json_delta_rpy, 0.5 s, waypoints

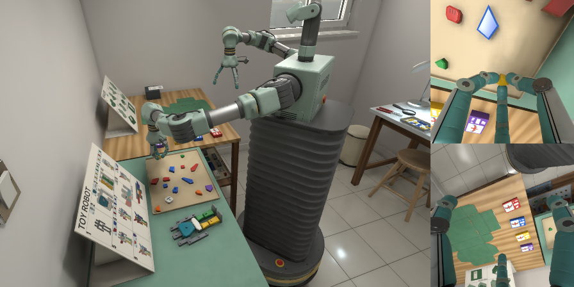R 442 -102 310, 0 0 -100, 0 100 0, 142, tips 0 -82 147, 71 41 147, -71 41 147. L 551 385 56, 0 0 -100, -19 98 0, 13, tips 0 15 146, 13 -7 147, -12 -7 146. Base. Camera -230 1049 748, 47 -70 -54, -83 -55 -1

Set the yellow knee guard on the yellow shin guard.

{"right": {"position": {"x": -0.8, "y": 0.5, "z": 0.4}, "rotation": {"roll": -0.1, "pitch": 0.0, "yaw": 0.0}}, "left": {"position": {"x": -104.7, "y": 41.9, "z": 24.3}, "rotation": {"roll": 0.4, "pitch": 0.7, "yaw": -35.5}, "grip": 0.00, "thumb": {"thumb_x": 0.0, "thumb_y": -3.5, "thumb_z": -1.4}, "index": {"index_x": -5.2, "index_y": 3.8, "index_z": -3.2}, "middle": {"middle_x": 4.0, "middle_y": 2.1, "middle_z": -2.0}}}
